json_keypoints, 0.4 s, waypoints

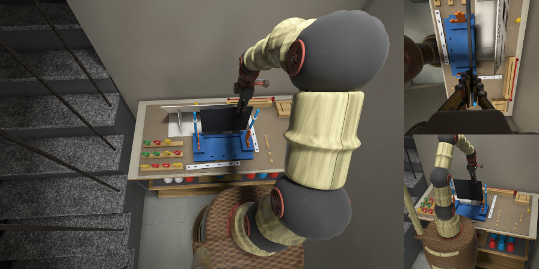R 543 -77 331, -1 -5 -100, 100 -9 0, 5. Base. Camera 43 182 1036, 48 -7 -88, -14 -99 0
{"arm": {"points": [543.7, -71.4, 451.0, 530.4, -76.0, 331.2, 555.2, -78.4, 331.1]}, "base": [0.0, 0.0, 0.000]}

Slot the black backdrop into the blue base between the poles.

{"arm": {"points": [543.1, -71.9, 422.2, 533.0, -76.7, 302.3, 553.0, -78.5, 302.3]}, "base": [0.2, 0.7, 0.000]}
